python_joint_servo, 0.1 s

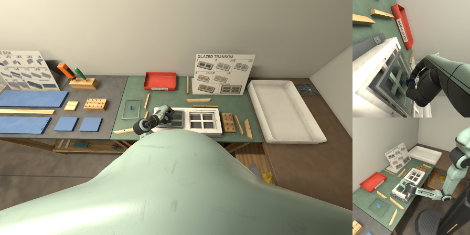R joints -34 -8 125 -56 -91 14, 473 31 82, 9 -63 -77, 98 -7 17, 0, tips 23 47 128, 26 63 131, 8 54 76, -13 52 67. Torso joints 667. Base. Head 0 62. Camera 95 0 788, 47 0 -88, 0 -100 0
arm.servo_j([-0.598, -0.146, 2.175, -0.971, -1.584, 0.244])
arm.gripper.move(0.000)
arm.move_thumb(0.023, 0.047, 0.128)
arm.move_index(0.026, 0.063, 0.131)
arm.move_middle(0.008, 0.054, 0.076)
arm.move_ring(-0.013, 0.052, 0.067)
torso.move(0.667)
base.move(0.000, 0.000, 0.000)
head.move(0.001, 1.081)

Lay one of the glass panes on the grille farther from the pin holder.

arm.servo_j([-0.598, -0.155, 2.153, -0.966, -1.566, 0.273])
arm.move_thumb(0.024, 0.055, 0.123)
arm.move_index(0.027, 0.055, 0.125)
arm.move_ring(-0.013, 0.052, 0.068)
